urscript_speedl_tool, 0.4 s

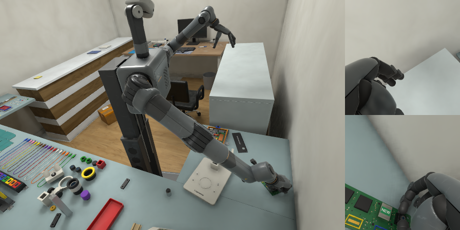R 409 872 500, 1 100 -1, 99 -1 10, 2, tips 17 32 107, 25 57 109, 6 45 63, -13 42 57. L 294 352 1210, 0 100 0, -98 0 21, 96, tips 17 13 122, 29 -106 123, 6 -107 125, -18 -107 121. Base. Camera 877, -7 58 81, 99 12 0

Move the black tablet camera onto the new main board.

speedl(in_tool([0.000, 0.000, -0.005, 0.00, 0.00, 0.00]), a=5) # right
rq_move(245) # right
set_thumb([-0.006, -0.036, 0.012]) # right
set_index([0.002, 0.029, 0.015]) # right
set_middle([0.000, 0.000, 0.000]) # right
set_ring([-0.001, 0.000, -0.002]) # right
speedl(in_tool([0.000, 0.000, 0.000, 0.00, 0.00, 0.00]), a=5) # left
rq_move(0) # left
set_thumb([0.000, 0.000, 0.000]) # left
set_index([0.000, 0.000, 0.000]) # left
set_middle([0.000, 0.000, 0.000]) # left
set_ring([0.000, 0.000, 0.000]) # left
set_base([0.000, 0.000, 0.000])
